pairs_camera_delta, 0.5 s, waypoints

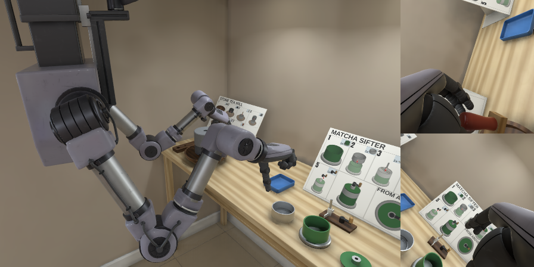R 231 118 779, 41 81 42, 69 -57 44, 96, tips 15 -11 123, 26 104 125, 5 104 125, -11 40 66, -27 38 60. L 101 -8 1356, -2 72 69, -100 3 -6, 37, tips 15 -19 125, 23 -72 126, 5 -72 125, -12 -42 59, -27 -39 54. Base. Camera 688, -3 -93 -36

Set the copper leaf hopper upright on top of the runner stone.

R: thumb thumb_x=+0 thumb_y=+0 thumb_z=+0 index index_x=+0 index_y=+1 index_z=+0 middle middle_x=+0 middle_y=+0 middle_z=+0 ring ring_x=+0 ring_y=+0 ring_z=+0 little little_x=+0 little_y=+0 little_z=+0 | L: position x=+0 y=-12 z=-5 grip=+3 thumb thumb_x=+0 thumb_y=+1 thumb_z=+0 index index_x=+0 index_y=-3 index_z=+0 middle middle_x=+0 middle_y=-3 middle_z=+0 ring ring_x=+0 ring_y=+2 ring_z=+6 little little_x=+0 little_y=+1 little_z=+6 | base forward=+0 left=+0 turn_left=+0.0
